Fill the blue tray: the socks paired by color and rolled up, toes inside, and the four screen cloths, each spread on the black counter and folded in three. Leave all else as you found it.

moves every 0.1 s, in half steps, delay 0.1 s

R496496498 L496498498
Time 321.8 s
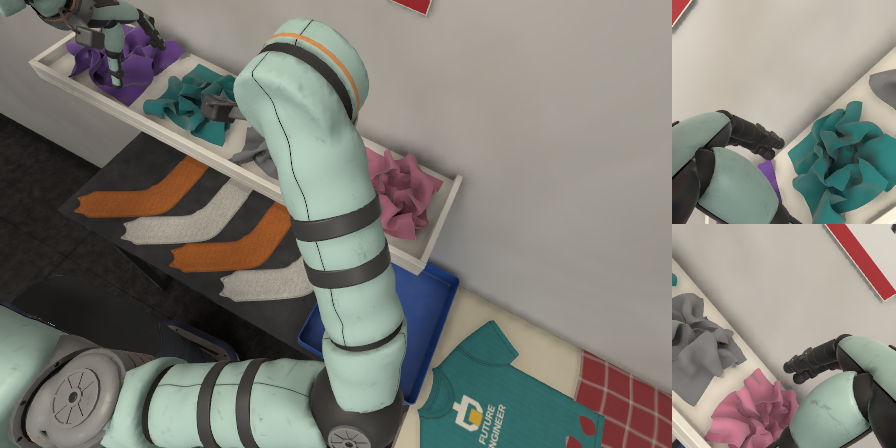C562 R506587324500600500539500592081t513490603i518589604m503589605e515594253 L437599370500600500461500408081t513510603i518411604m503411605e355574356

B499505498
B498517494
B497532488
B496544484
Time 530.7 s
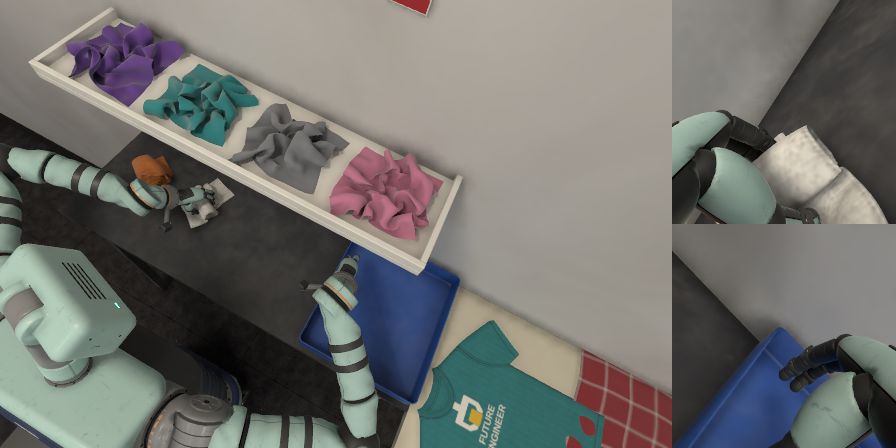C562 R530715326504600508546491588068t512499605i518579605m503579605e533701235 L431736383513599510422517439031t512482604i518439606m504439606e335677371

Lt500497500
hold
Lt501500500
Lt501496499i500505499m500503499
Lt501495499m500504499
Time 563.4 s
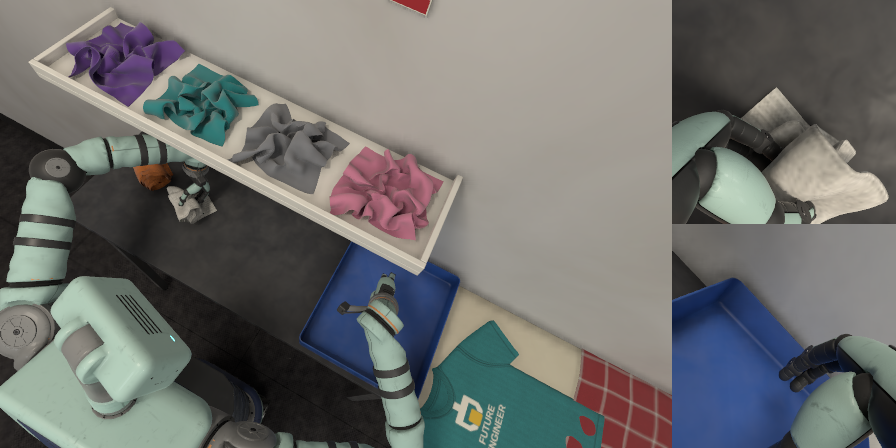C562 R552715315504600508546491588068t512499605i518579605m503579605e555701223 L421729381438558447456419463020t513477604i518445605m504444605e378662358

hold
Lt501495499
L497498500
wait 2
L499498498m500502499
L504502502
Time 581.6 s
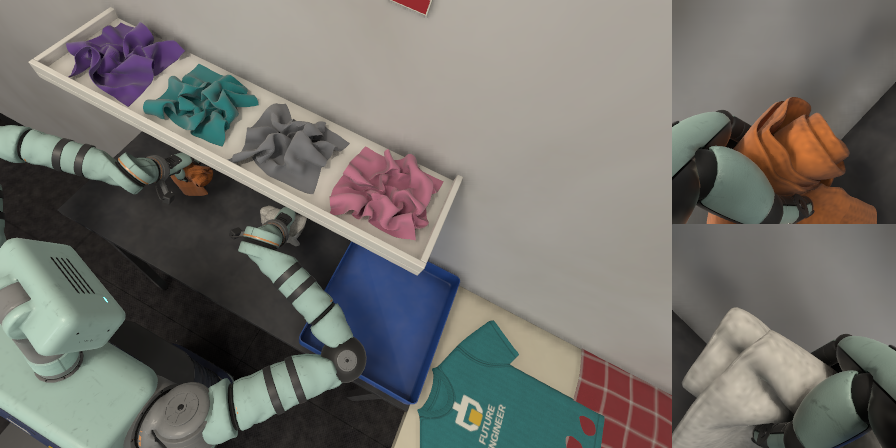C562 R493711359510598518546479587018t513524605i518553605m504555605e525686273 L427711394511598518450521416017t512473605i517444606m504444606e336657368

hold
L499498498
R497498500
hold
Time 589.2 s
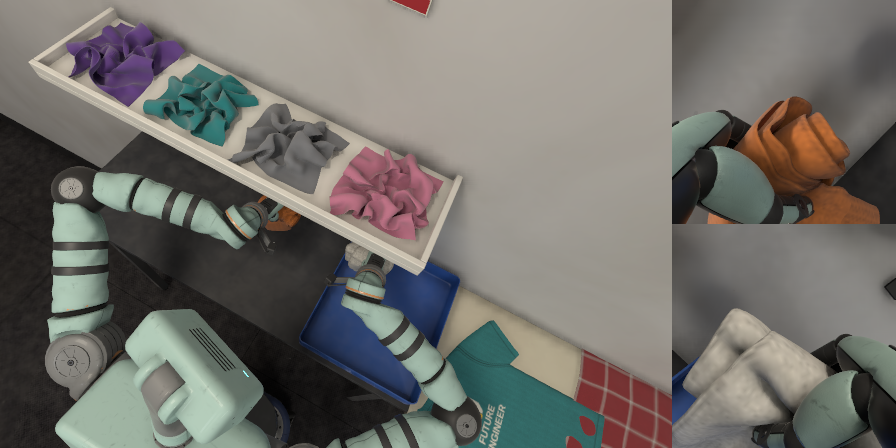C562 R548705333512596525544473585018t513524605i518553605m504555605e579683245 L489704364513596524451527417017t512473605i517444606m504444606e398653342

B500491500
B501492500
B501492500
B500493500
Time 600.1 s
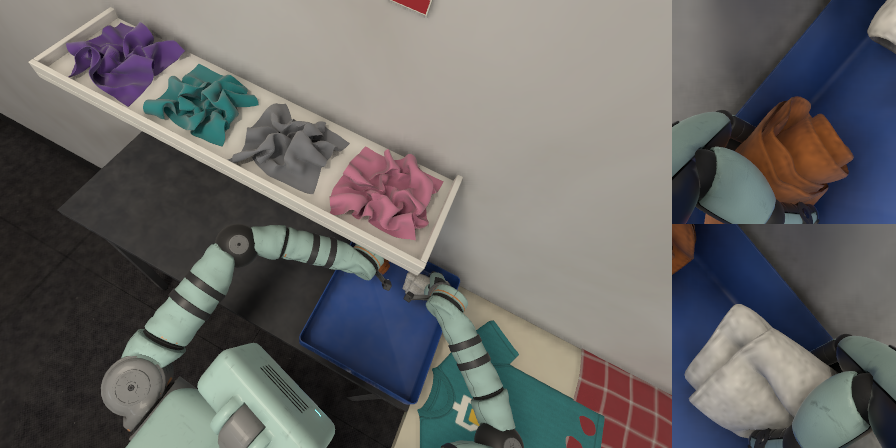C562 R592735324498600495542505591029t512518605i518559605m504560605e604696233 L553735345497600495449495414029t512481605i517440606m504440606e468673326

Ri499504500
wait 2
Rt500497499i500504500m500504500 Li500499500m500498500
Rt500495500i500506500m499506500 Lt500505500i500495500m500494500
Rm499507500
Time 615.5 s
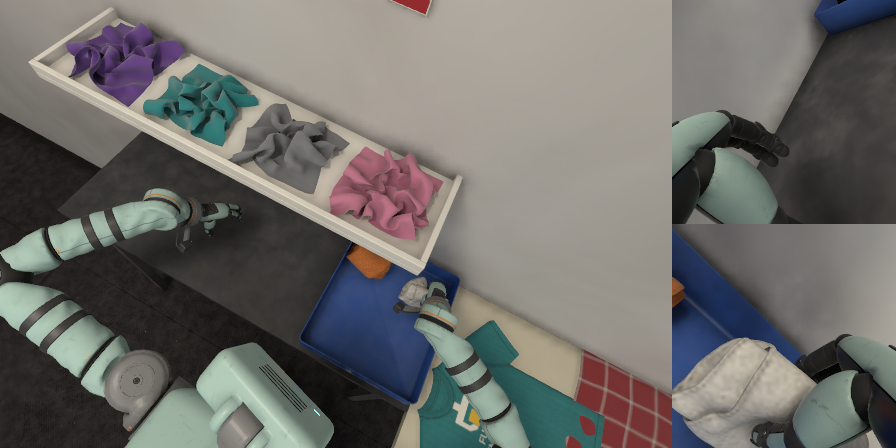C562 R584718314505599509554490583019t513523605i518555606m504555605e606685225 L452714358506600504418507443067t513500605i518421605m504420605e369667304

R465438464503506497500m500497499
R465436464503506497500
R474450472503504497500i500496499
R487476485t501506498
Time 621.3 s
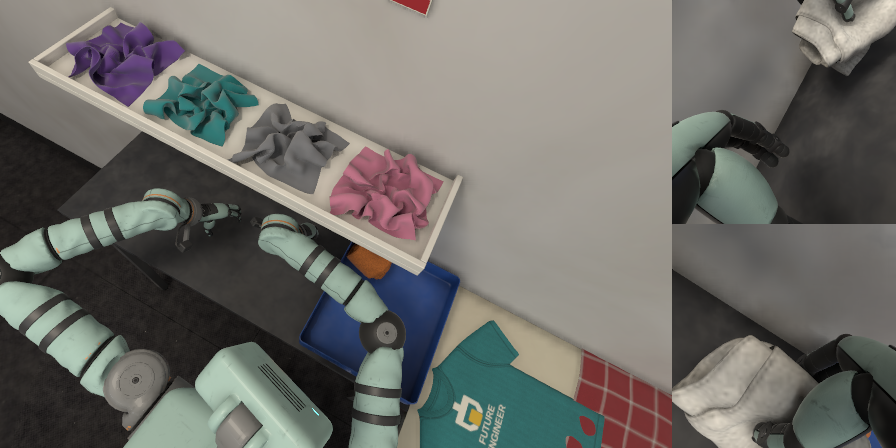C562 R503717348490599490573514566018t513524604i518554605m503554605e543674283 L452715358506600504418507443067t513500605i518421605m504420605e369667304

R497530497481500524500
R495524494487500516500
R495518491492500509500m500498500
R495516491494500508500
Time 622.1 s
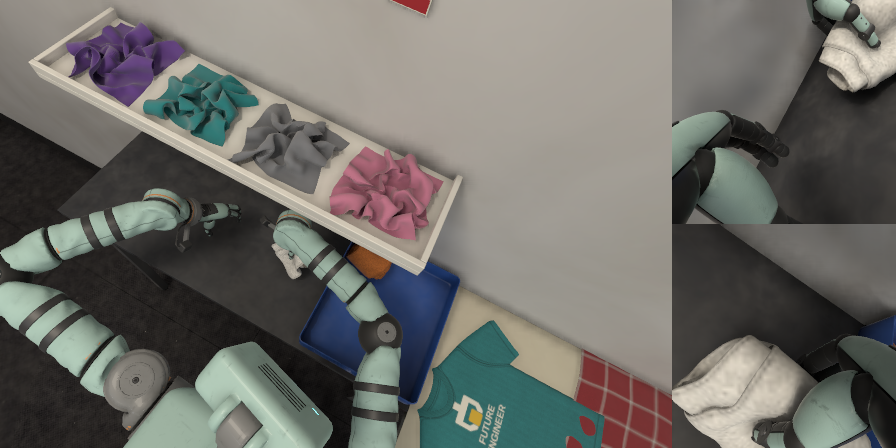C562 R499727345472593475569538562018t513524605i518554606m503554606e544683284 L452715358506600504418507443067t513500605i518421605m504420605e369667303

R485510482i500496499
R485510482t500507498e494516502
R486508483502500499500
R487508485506500495500
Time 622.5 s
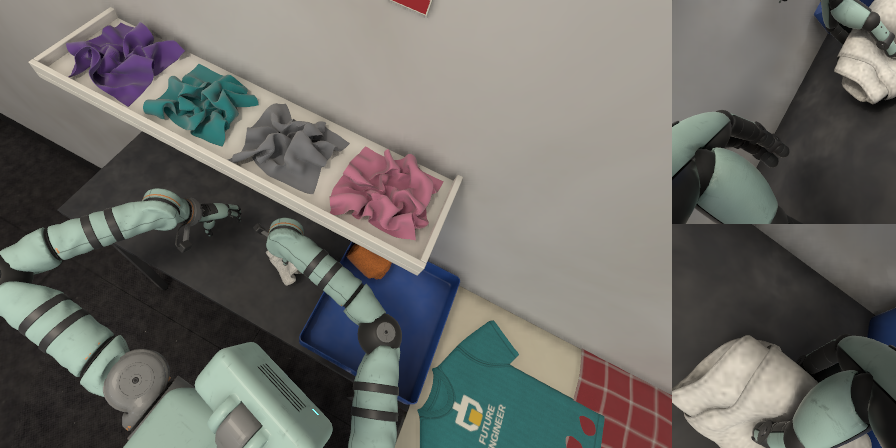C562 R496730342472593475569537562017t513524605i518554606m503554605e545685284 L452715358506600504418507443067t513500605i518421605m504420605e369667303

R488508486508500491500
R491506489508500491500
R494506490509500489500
R496506493514500486500
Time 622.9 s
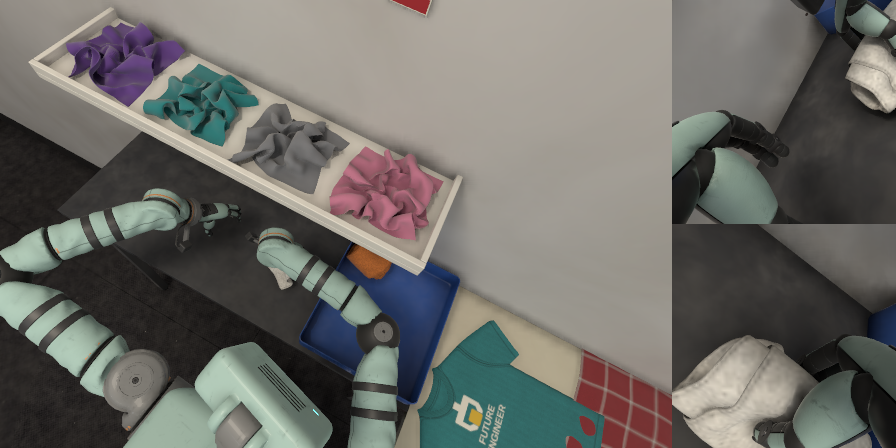C562 R493733340480596482571527565017t513525605i518554606m503554605e544685284 L452715358506600504418507443067t513500605i518421605m504420605e369667304

R500506497514500483500m500497499
R502504499516500481500
R502504499516500481500
R503506497516500481500t501506498
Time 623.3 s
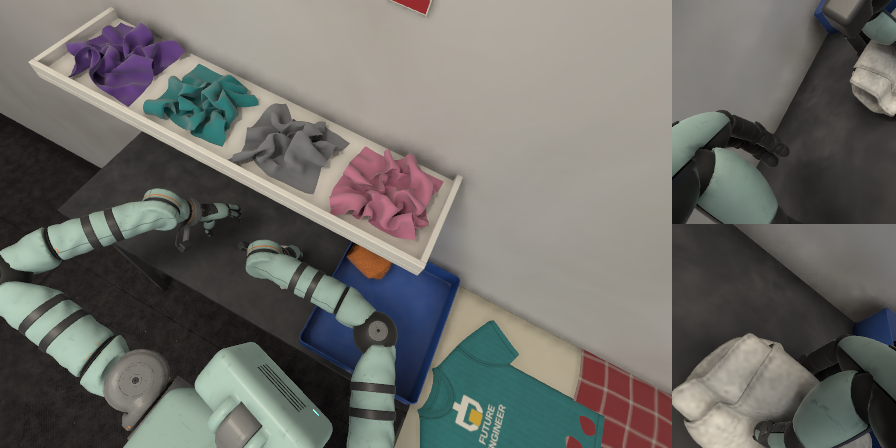C562 R494735340491599492574512567017t513525604i518554606m503555605e542684284 L452715358506600504418507443067t513500605i518421605m504420605e369667304

R502504496514500486500i499497498
R500502497508500494500t501505498m501497498
hold
hold
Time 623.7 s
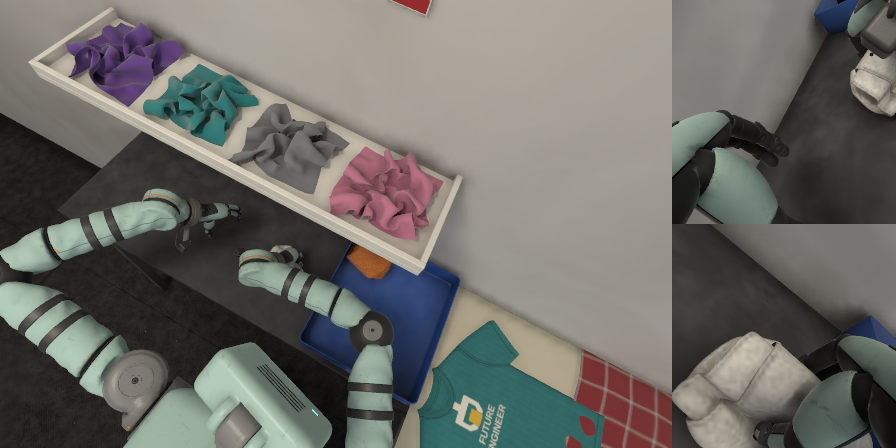C562 R494736340500600500574500567017t513525604i517555605m504554605e540683284 L452715358506600504418507443067t513500605i518421605m504420605e369667304

Rt500505499
Rt500505500
Ri500496500
Rm499498500
hold
Rt501504500i500498500m499499500
R503498497502500499500t501500500i500501500m500502500
R503500497t501503499i500499499m500499499
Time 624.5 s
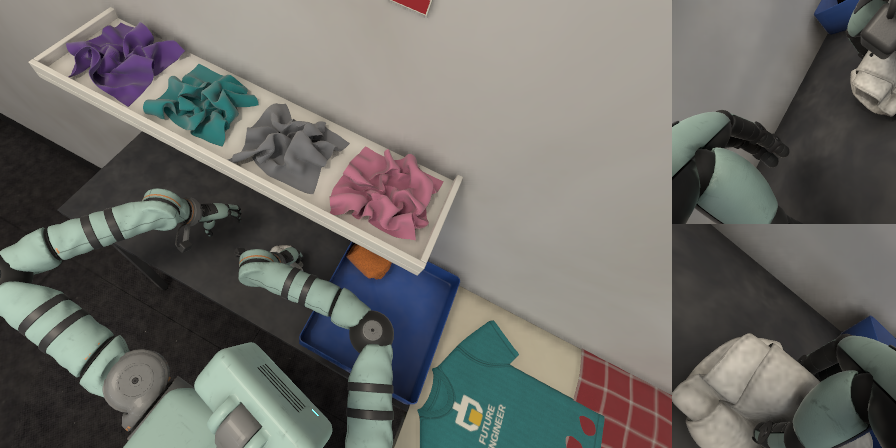C562 R494736340500600500574500567018t513524605i517555606m503555605e540683284 L452715358506600504418507443067t513500605i518421605m504420605e369667304

R502500499502500499500t501497499i501504499m500505499
Rt500501499i501501499m500502499
R502500499500500497500t500495500i501506500m500506500
Rt500497500i500504500
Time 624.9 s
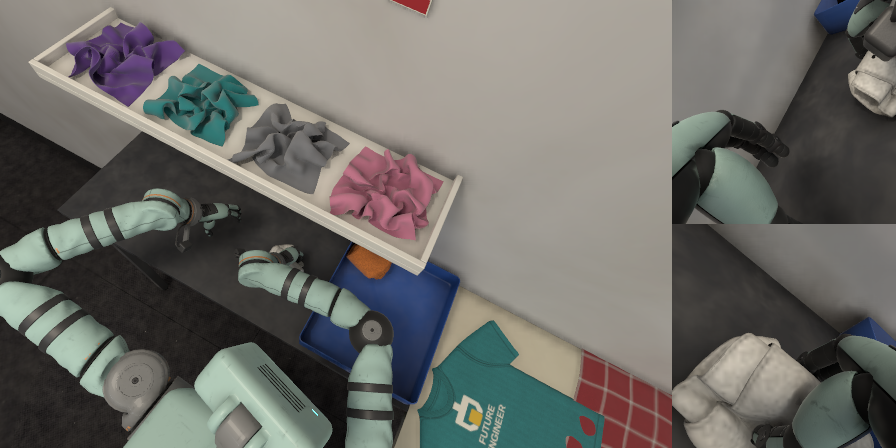C562 R494736341501600501574499567023t513522604i518558605m503559604e540683284 L452715358506600504418507443067t513500605i518421605m504420605e369667304

R502498496502500499500t501490500i500509500m500506501
R503498497503500497500t501494500i499504500m500503501
R502484499t501489499i499505500m500505500
R500464497502500499500t500493500i499500500m500502500
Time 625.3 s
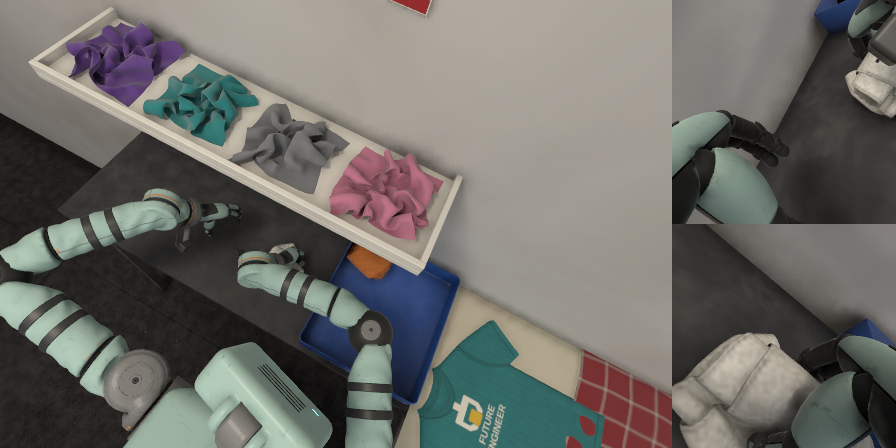C562 R495736341503600502574497567036t513516604i518565605m503564605e539683285 L452715358506600504418507443067t513500605i518421605m504420605e369667304

R500450497503500497500t500489500i500505501m500506500
R500448494503500497500t500498501i500502500m500502500
R500448494503500497500t500496501i500507500m500507500
R502450496t500500501i500502500m500503500e496480498
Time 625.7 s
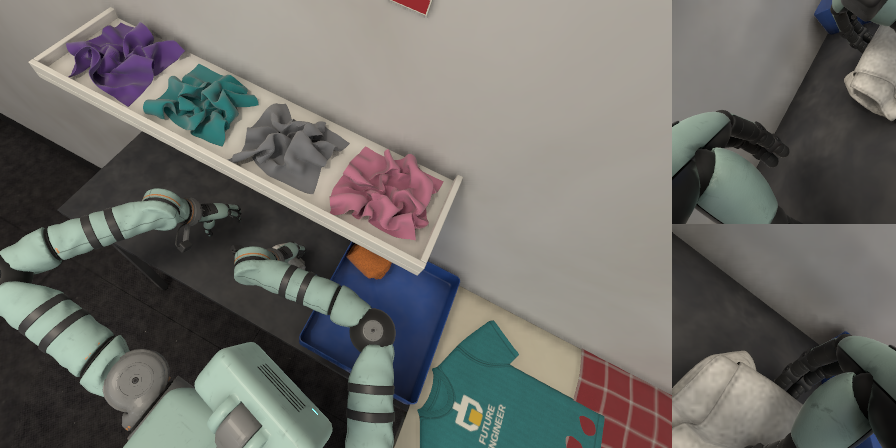C562 R494726340504600504574494567049t513507604i517568605m503568605e539677284 L452715358506600504418507443067t513500605i518421605m504420605e369667304

R522460486502496499500t500496500i500507500m500507500e525486495
R550474469502492499500t500498500i500502500m500502500e565488487
R567480459500490500500t500494500i500507500m500506500
R570482456500490500500t500498500i500502500m500501500
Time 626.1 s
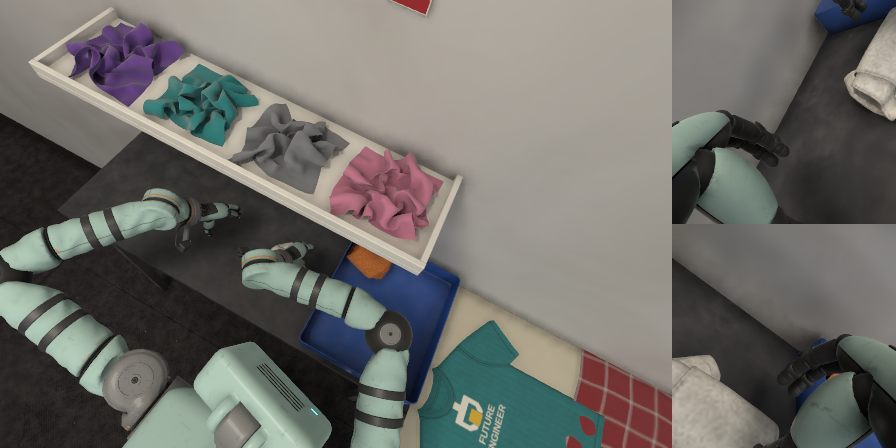C562 R503718335505600506570492571058t513504605i517574605m503574605e551671281 L452715358506600504418507443067t513500605i518421605m504420605e369667304

R570482456499490498500t500494500i500507500m500507500
R570482456499490498500t500498500i500502500m500503500e581502466
R568482456499490498500t500495500i500505500m500506500e580508462
R570482456499490498500t500498500i500502500m500502500
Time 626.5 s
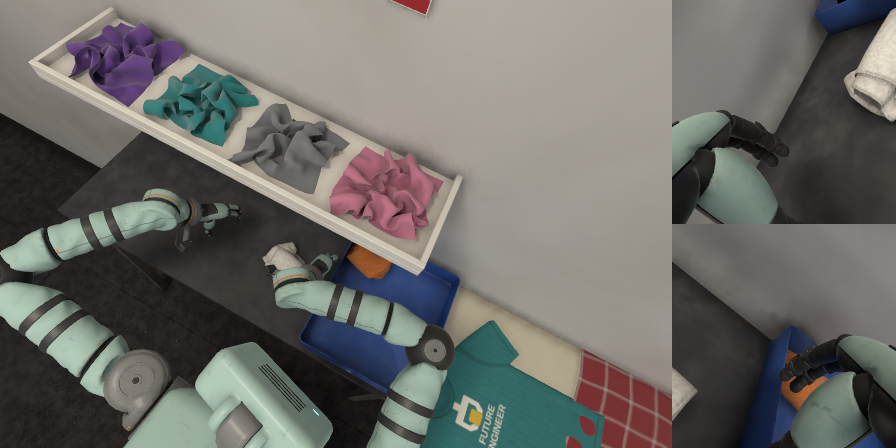C562 R517715328505600507565492576067t513499605i518579606m503579605e565669275 L452715358506600504418507443067t513500605i518421605m504420605e369667303

R570482456499490498500t500497500i500503500m500503500
R570484456499490498500
R569488455500490500500
R569494452500492500500e568528438
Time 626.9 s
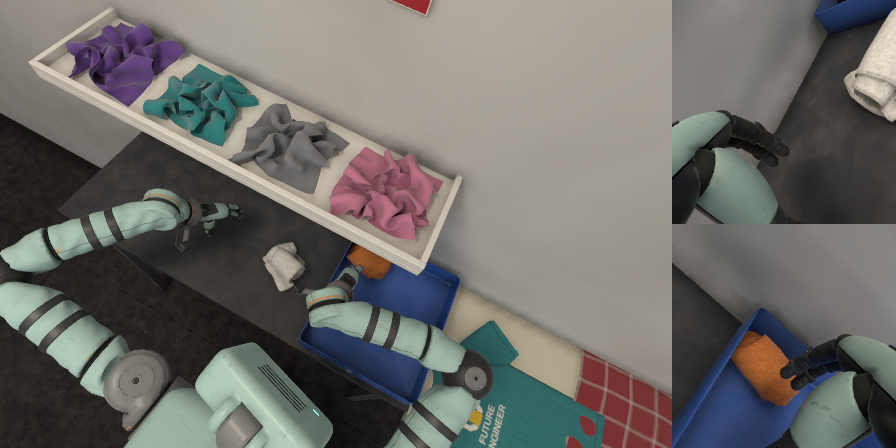C562 R532712319505600508559491581074t513496605i518582606m503582605e581670264 L452715358506600504418507443067t513500605i518421605m504420605e369667303

R569498452497494500500
R569498452497494500500
R568498451499492498500
R568498451499492498500
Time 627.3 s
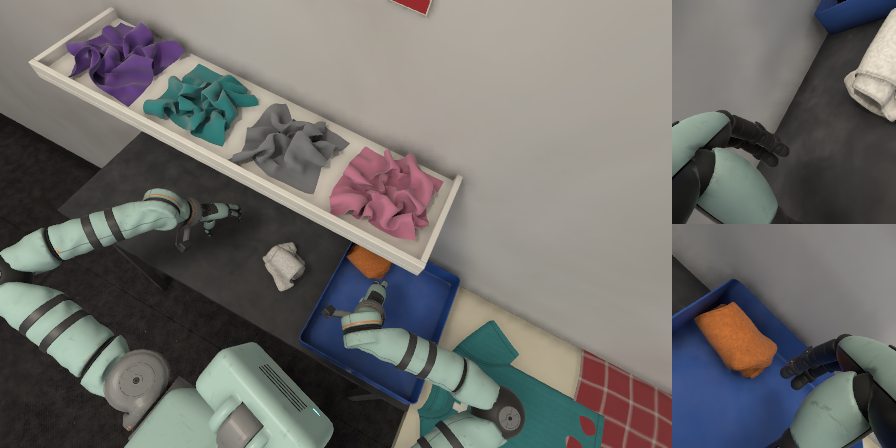C562 R547712309504600508554491584074t513496605i518582606m503582605e595674249 L452715358506600504418507443067t513500605i518421605m504420605e369667303

R568498453500494500500
R567498452500494500500
R568498451500494500500
R567496452498494501500
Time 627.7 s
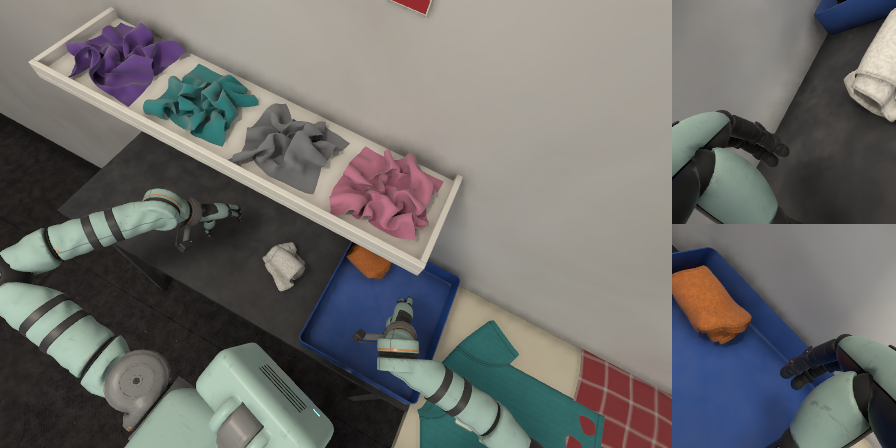C562 R564712297504600509549491587074t513496605i518582606m503582605e606677222 L452715358506600504418507443067t513500605i518421605m504420605e369667303

R547496466499494498500
hold
hold
hold
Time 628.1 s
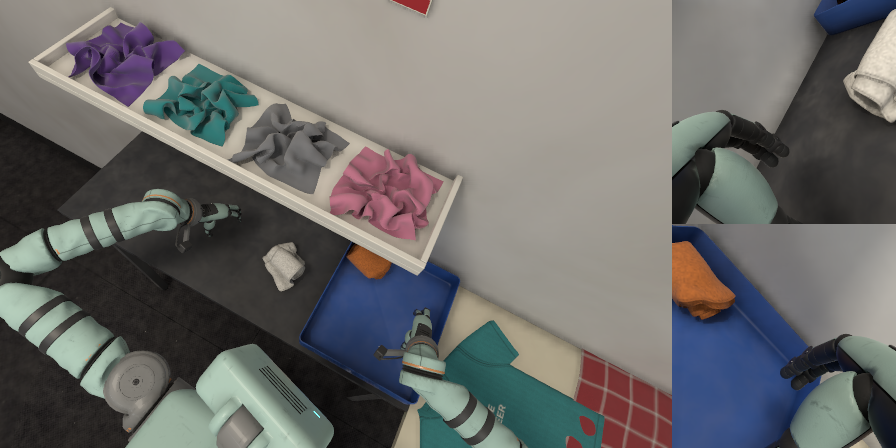C562 R570712293505600508546491588074t513496605i518582606m503582605e607677212 L452714358506600504418507443067t513500605i518421605m504420605e369667304

hold
hold
R502498496
hold
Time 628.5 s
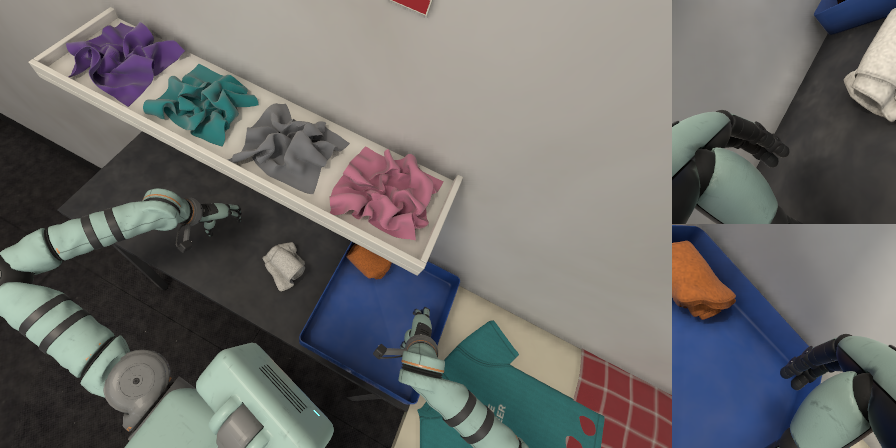C562 R570712293505600508546491588074t513496605i518582606m503582605e607677212 L452714358506600504418507443067t513500605i518421605m504420605e369667304

hold
hold
B496495500
B489483500
R502496490501500502500 B481472500
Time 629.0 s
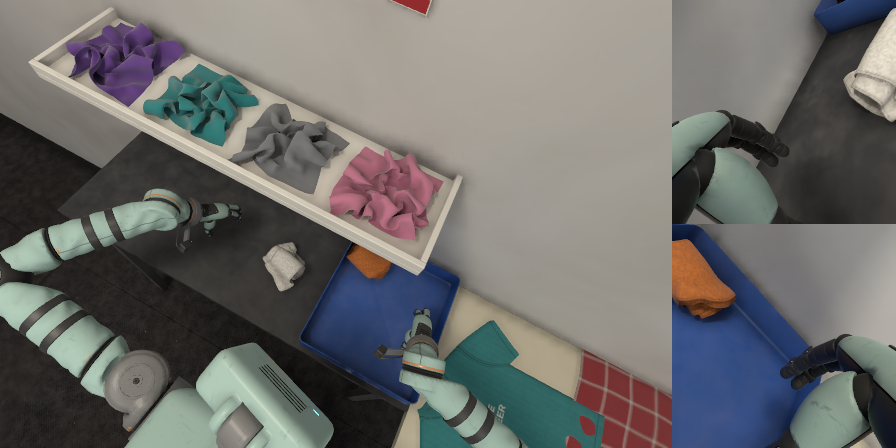C562 R571712293505600508546491588074t513496605i518582606m503582605e607677211 L452715358506600504418507443067t513500605i518421605m504420605e369667303

B478468499
B480472499
B488482500
hold
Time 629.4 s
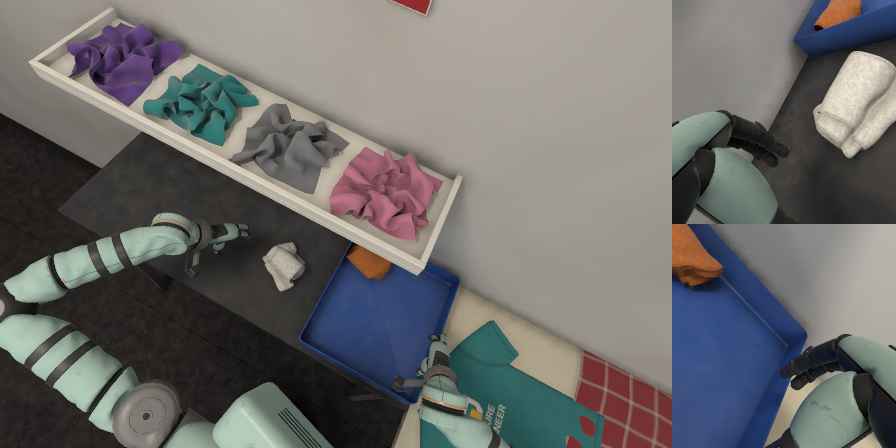C562 R579711275504600509546490588074t513496605i518582606m503582605e615677196 L461713341505600505418507444067t513500605i518421605m504420605e377667288

hold
hold
R499494493
hold
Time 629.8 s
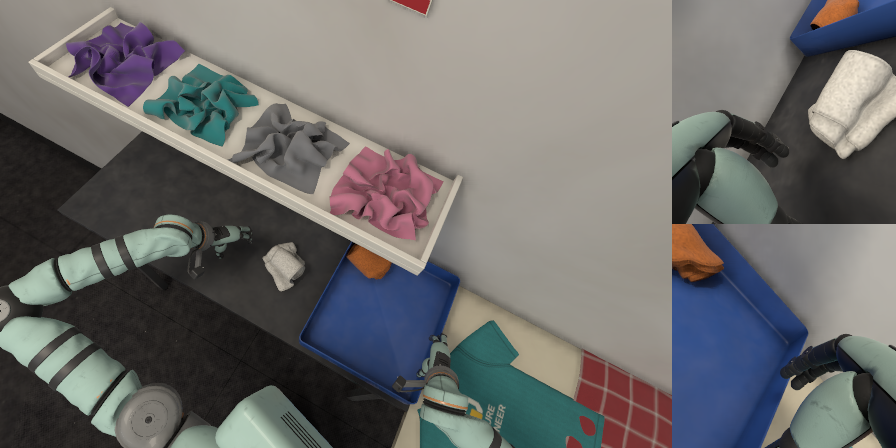C562 R579712278504600508546491588074t513496605i518582606m503582605e615677196 L460715344506600504418507443067t513500605i518421605m504420605e377667288

hold
hold
hold
hold
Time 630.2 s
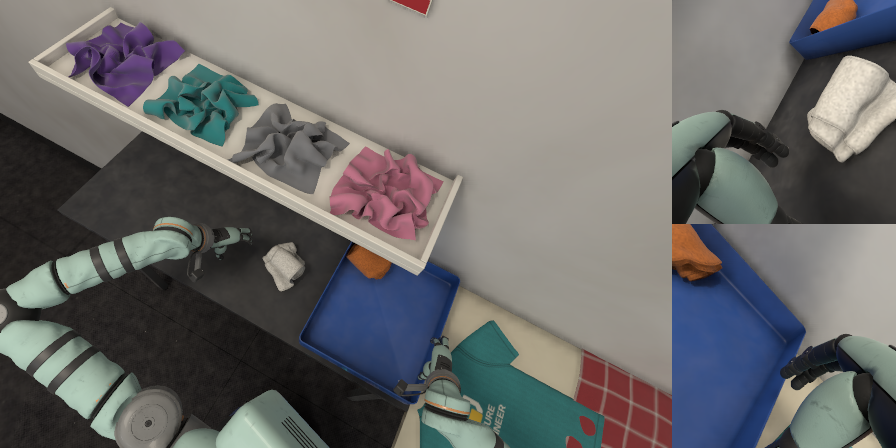C562 R579712277504600508546491588074t513496605i518582606m503582605e615677196 L461714342506600504418507443067t513500605i518421605m504420605e377667288

hold
L529496494503494497500i500499500
L558498491505488496500t500501500m500499500
L568500490503488495500i500499500
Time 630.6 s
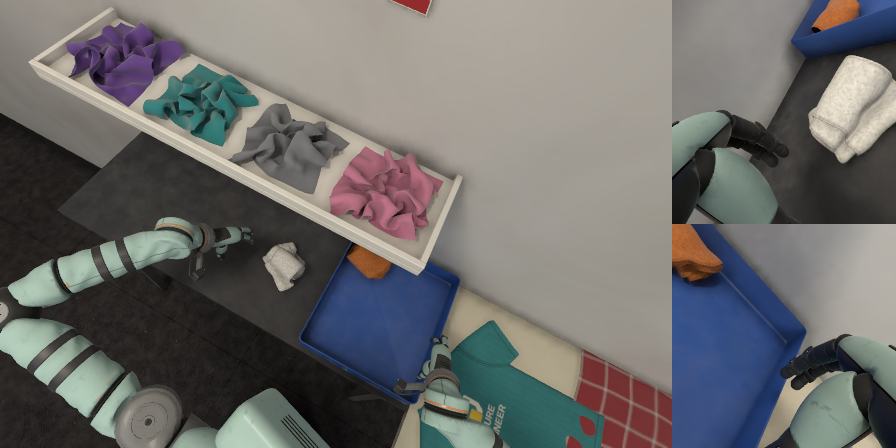C562 R579712277504600508546491588074t513496605i518582606m503582605e615677196 L465715342507600505420509441067t513500605i518421605m504420605e380667292

L568500490505488493500t500501500i500499500
L568500490506486495500
L566500489505486493500t500501500i500499500m500499500
L566500489505486493500
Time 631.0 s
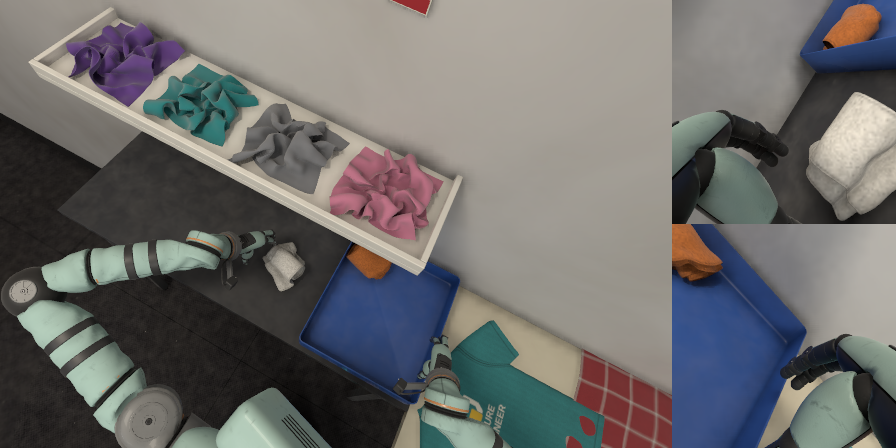C562 R579712277504600508546491588074t513496605i518582606m503582605e615677196 L480715341509599509426513434069t512502605i518420605m504420605e389668302

L562498490505488493500
L539496493
L512496495502498499500
hold
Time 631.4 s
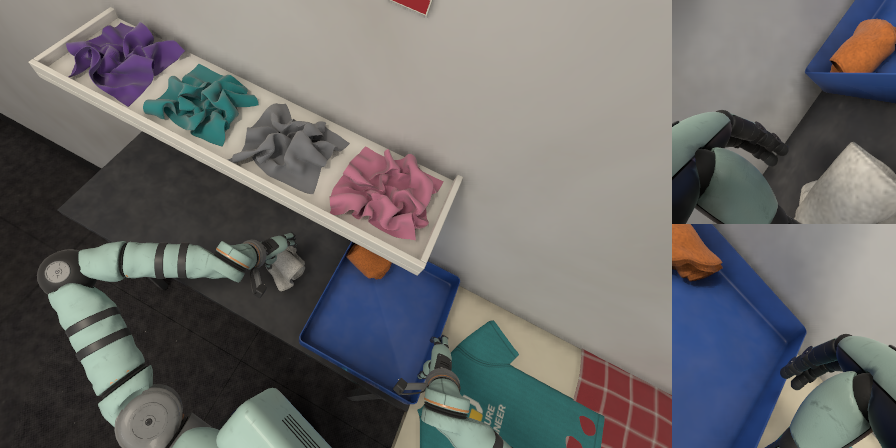C562 R579712277504600508546491588074t513496605i518582606m503582605e615677196 L491716340512599512432517429071t512502605i518419605m504419605e396669307

hold
L499498498
hold
hold
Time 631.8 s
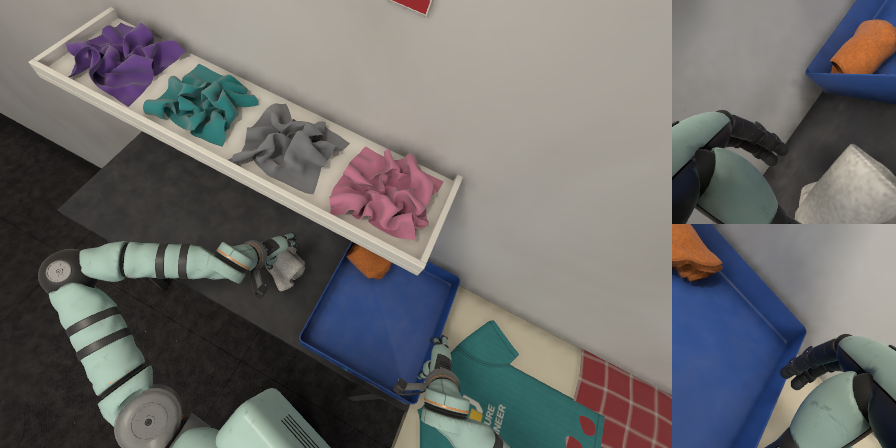C562 R579712277504600508546491588074t513496605i518582606m503582605e615677196 L491716339512598512432517429071t512502605i518419605m504419605e396669307

L499498498
hold
L499498498
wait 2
L506532498505494496500m500501500
L512564495509488492500t500496500i500503500m500502500e521528522
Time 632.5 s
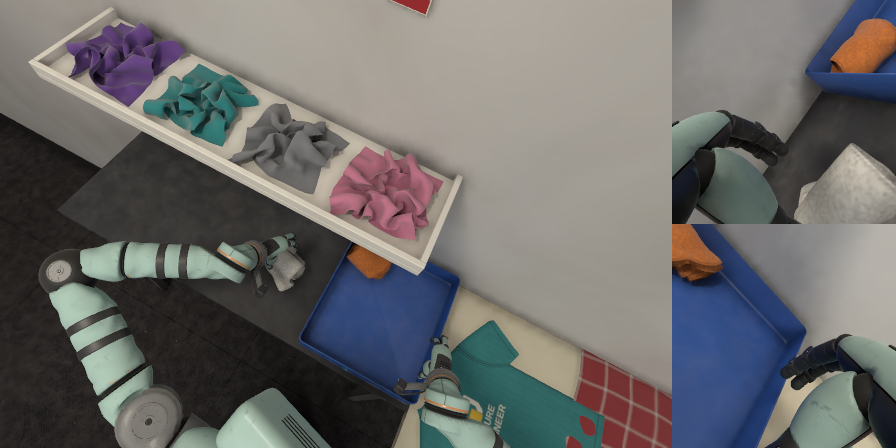C562 R579712277504600508546491588074t513496605i518582606m503582605e615677196 L491719340513598514433519428071t512502605i518419605m504419605e396670308

L509558495509492492500t500499500i500502500e514522517
L502538496506498495500i500501500m500501500e509518511
L499530496505500496500t500496500i500503500m500503500
L497528497505500496500t500497500i500504500m500505500
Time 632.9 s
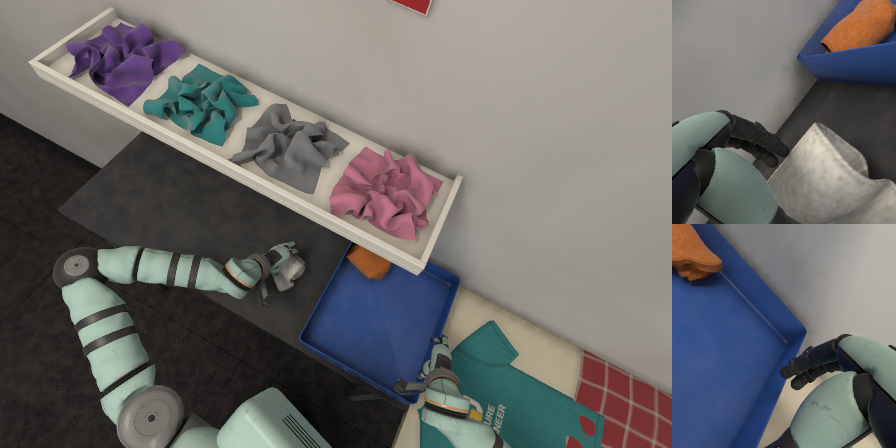C562 R579712277504600508546491588074t513496605i518582606m503582605e615677196 L493730339517597519437526427067t512500605i518421605m504421605e398675311

L499516498505500496500m500505500
L499506498505500496500t500497500i500504500m500505500
L499500498505500496500i500504500m500505500
L500498500505500496500t500495500i500504500m500505500
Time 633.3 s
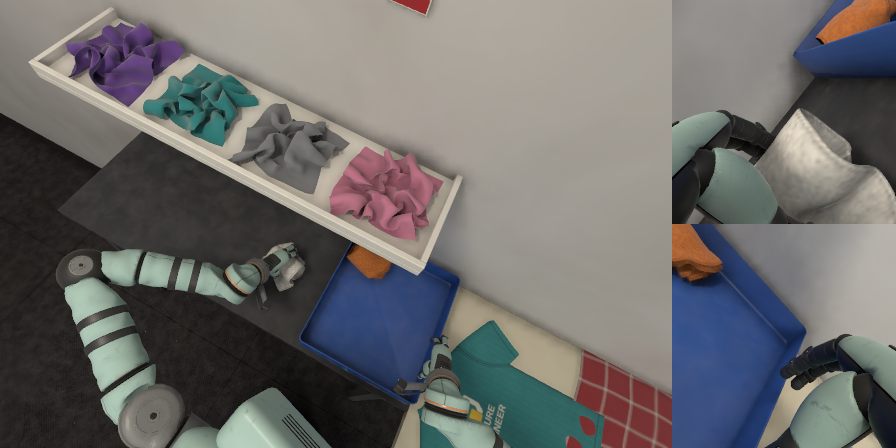C562 R579712277504600508546491588074t513496605i518582606m503582605e615677196 L493733339519596522438529427058t513497605i518426605m504426605e398677311

L502498499505500496500t500491500i500504500m500505500
L500500497506500495500t500490500i500505500m500505500
L499500498506500495500t500491500i500505500m500505500
L500500500505500496500t500496500i500507500m500505500
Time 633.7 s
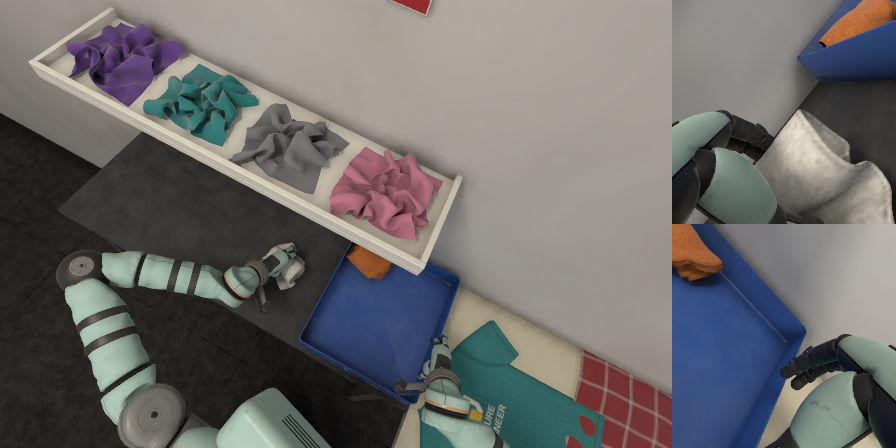C562 R579712277504600508546491588074t513496605i518582606m503582605e615677196 L493733340522594526439534429044t513489605i517431605m504432605e397678311

L500500500505500496500t500497500m500505500
L499500498505500496500t500497500i500507500m500505500
L499498498503500497500t500495500m500505500
Lt500493500i500506500m500505500
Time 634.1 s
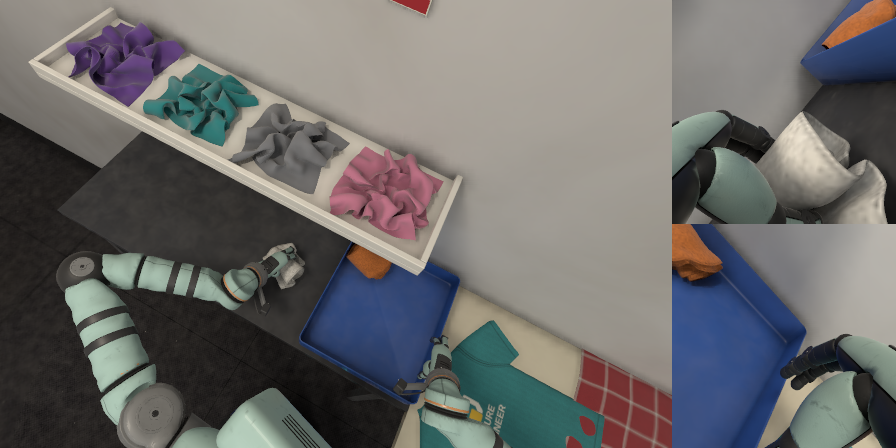C562 R579712277504600508546491588074t513496605i518582606m503582605e615677196 L493733340525592529440538430035t513485605i517438606m504438605e396679311

Li500506500m500505500
Lt500494500i500506500m500505500
L499496498502500499500t500493500i500506500m500505500
Li500505500m500505500
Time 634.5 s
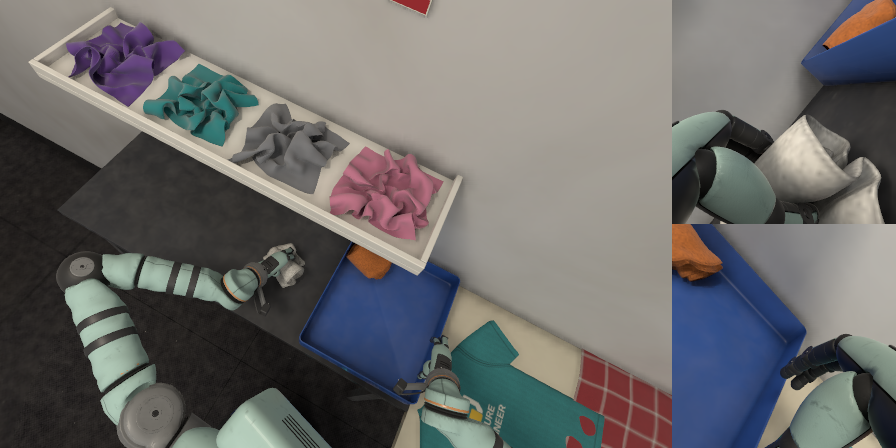C562 R579712277504600508546491588074t513496605i518582606m503582605e615677196 L493733340525592529440539430023t513480605i517444606m504443605e396679311

Lt500495499i500502500m500503500
Lt500492498i500505499m500503499
Lt500491498i500506499m500503499
Li500506498
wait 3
L500496497
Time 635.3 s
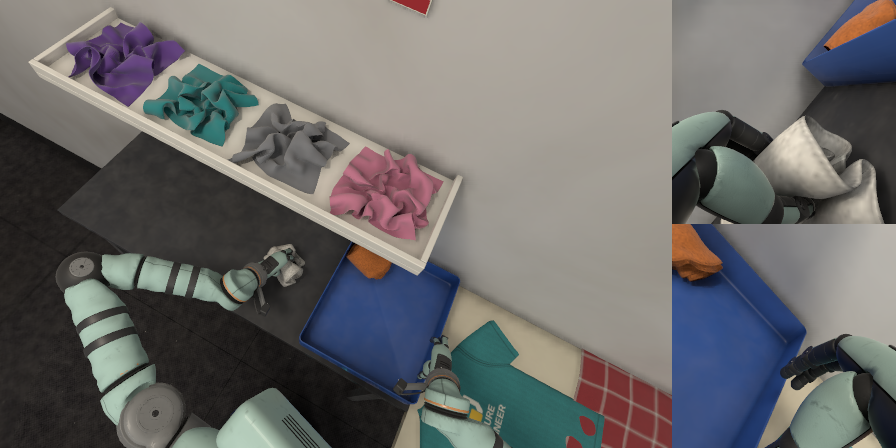C562 R579712277504600508546491588074t513496605i518582606m503582605e615677196 L493733340525592530440539430014t513475605i518448605m504447605e396680310

hold
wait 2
L500488500492502506500
L501478502485502513500
L501474502483502514500
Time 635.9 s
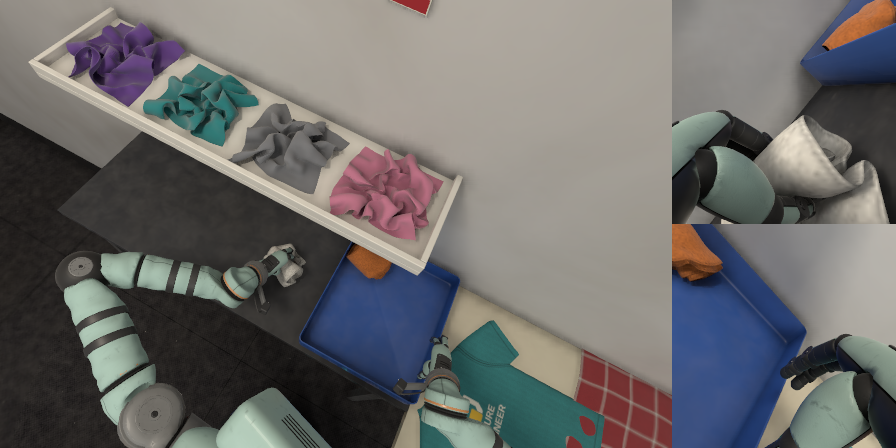C562 R579712277504600508546491588074t513496605i518582606m503582605e615677196 L493731340521595524438532429014t513475605i518449605m504447605e397677311

L503474500484504516500
L501474502484504516500
L501470502482502515500
L503462500482504515500
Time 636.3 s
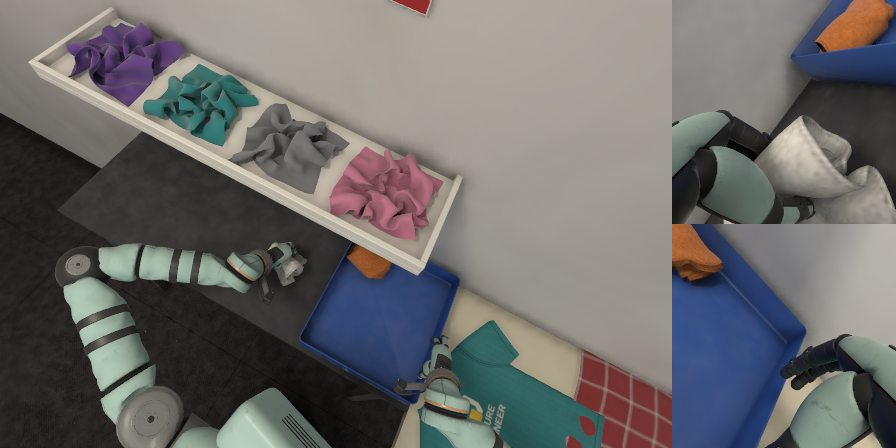C562 R579712277504600508546491588074t513496605i518582606m503582605e615677196 L493727340512598513434518427014t513474605i518449605m504447605e399673311

L504452502483504517500
L503448503483504517500
L503448503483504517500i500504499
L504448502483504517500
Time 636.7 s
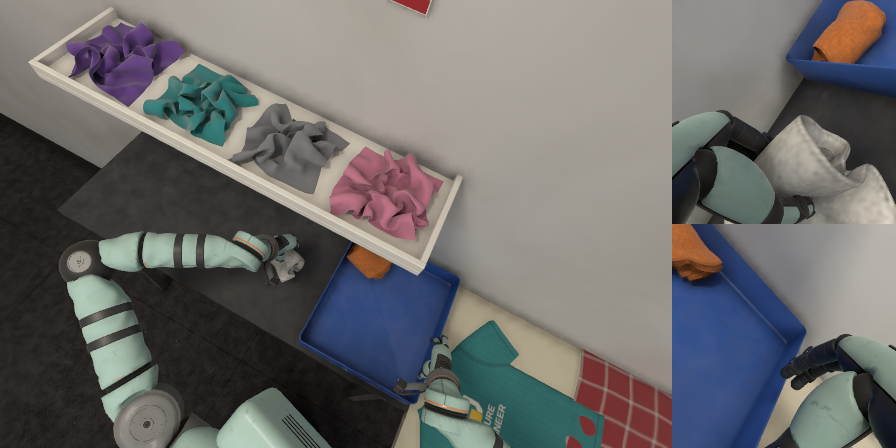C562 R579712277504600508546491588074t513496605i518582606m503582605e615677196 L494716341498600498430497429014t513474605i518449605m504447605e405667312

L504450502484504516500
L502468499491504511500
hold
hold
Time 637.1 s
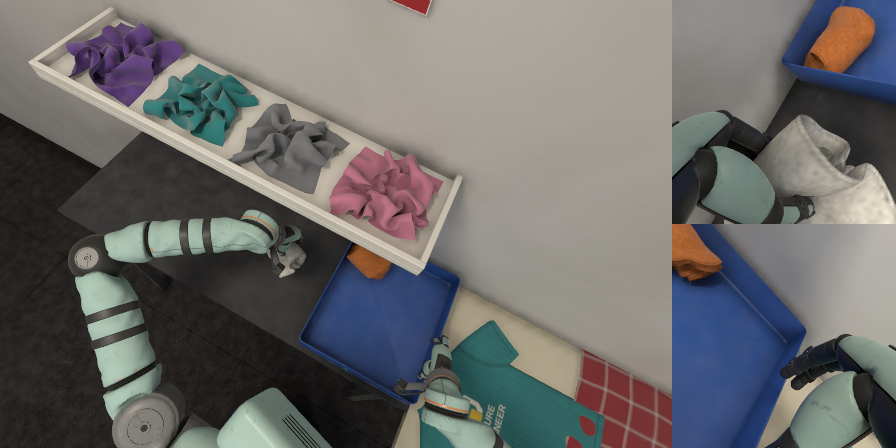C562 R579712277504600508546491588074t513496605i518582606m503582605e615677196 L494709341490599491429486431013t513474605i518449605m504447605e409664313

L499496498500498500500
hold
L499498498
hold
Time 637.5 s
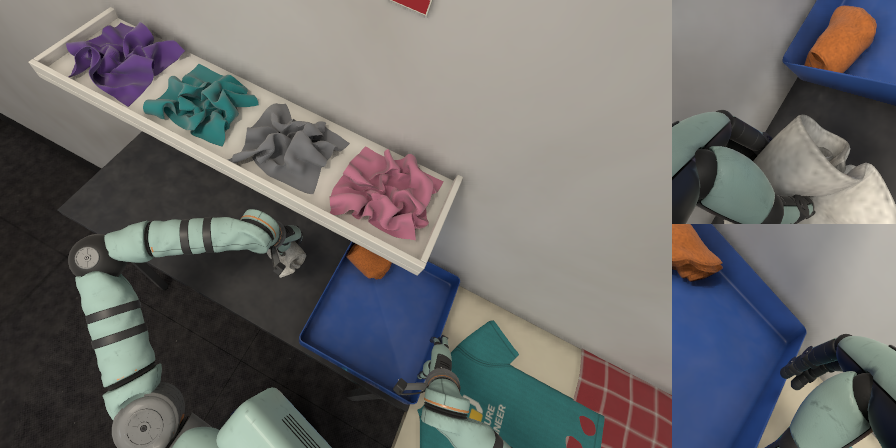C562 R579712277504600508546491588074t513496605i518582606m503582605e615677196 L494709341490599491429486431013t513474605i518449605m504447605e409664313

hold
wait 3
R471498519503504510500i500501500
R445498541508506519500t500504501i500498501m501499500
R437498550511508522500t500501500i500499500
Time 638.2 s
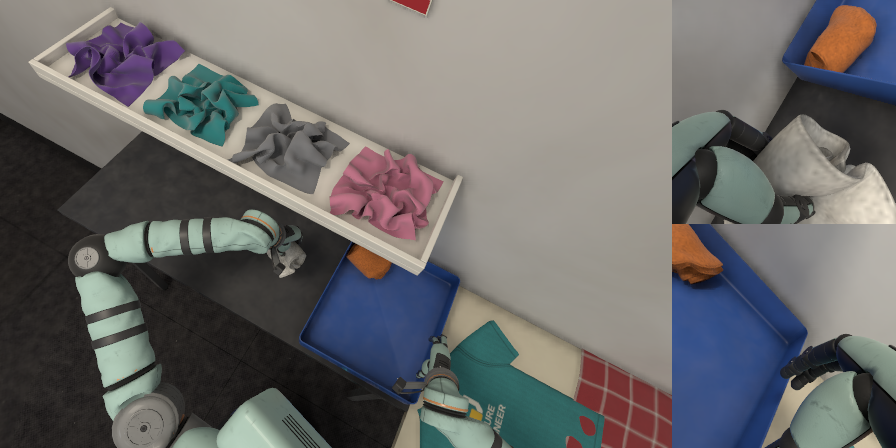C562 R575712280499600510548492587074t513496605i518583606m503582605e615678203 L494709341490599491429486431013t513474605i518449605m504447605e409664313

R436498548511508525500t500503500i500498500
R435496547511508525500t500499499i500501499m500499500
R436496546512508524500t499500500i500501500
R436498546512506524500t500505501i500497501m500497500
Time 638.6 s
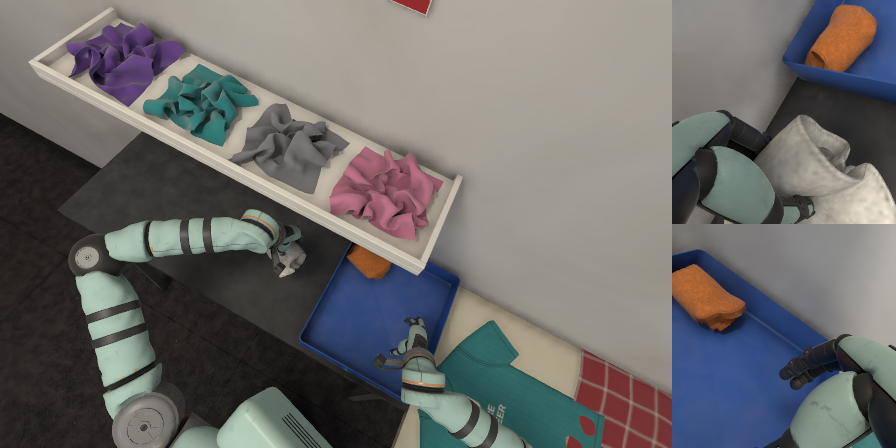C562 R562712290484597516554495584070t513499605i518581606m504581605e613681214 L494710341490599491429486431013t513474605i518449605m504447605e409664313

R436498546512506524500t500501500i500499500m499500500
R436498546512508524500t500504500i500497500m500499500
R436498546512508524500t500498499i500502499m500498500
R437502543515508524500m500499500
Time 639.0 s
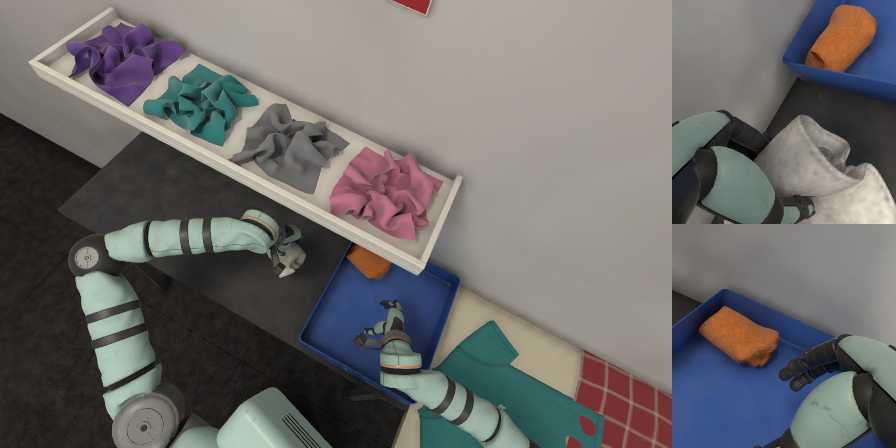C562 R546712303466590527560499580066t513501605i518579606m503580605e606687231 L494710341490599491429486431013t513474605i518449605m504447605e409664313

R437506537519508523500t500503500i500498500m500498500
R437508534522508523500t500501500i500498500m500498500
R437508534523508525500t500502500i500499500m500499500
R437508534522510523500t500505500i500497500m500497499
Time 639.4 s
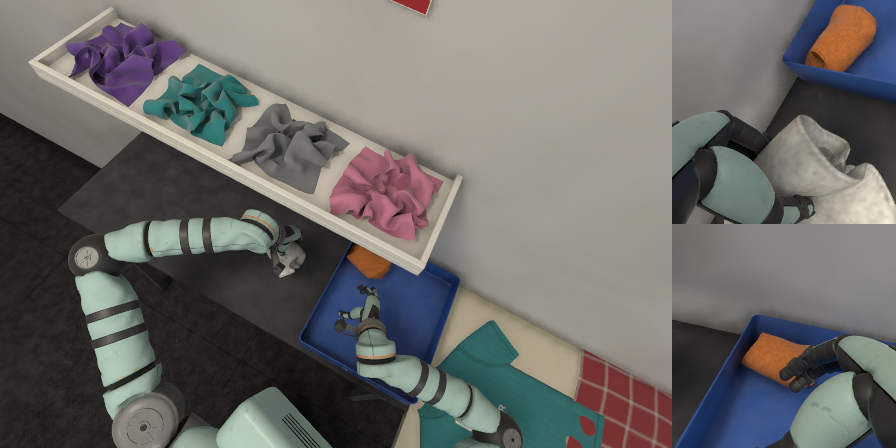C562 R531714312453579541565499576064t513502605i518579606m503578605e599696241 L494710341490599491429486431013t513474605i518449605m504447605e409664313

R437508534522510523500t500503500i500496500m500497500
R435510534522508523500m500497500e446584532
R440508532521508522500t500501500i500499500e440598525
R466504518514506514500t500506500i500497500m500498500e459566511
